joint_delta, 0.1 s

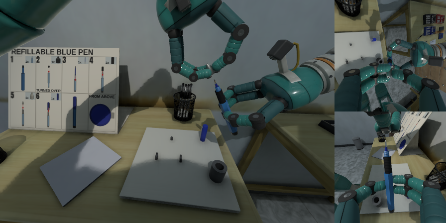R joints 103 66 -123 108 20 28 141, 424 -83 159, 2 85 -52, 100 -2 1, 9, tips 0 -15 130, 12 11 129, -12 11 130. L joints 69 27 -35 104 76 -95 155, 423 -50 241, -1 -49 -87, -18 -85 49, 1, tips 0 10 129, 12 -7 130, -12 -8 131. Torso joints 472. Base. Head 6 32. Camera 197 9 296, 85 9 -52, 10 -99 0

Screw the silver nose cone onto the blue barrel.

R500500500500500500500491t500508496i500493496m500494497 L502499497498499497501499t500498499i500501499m500503499 B500500500
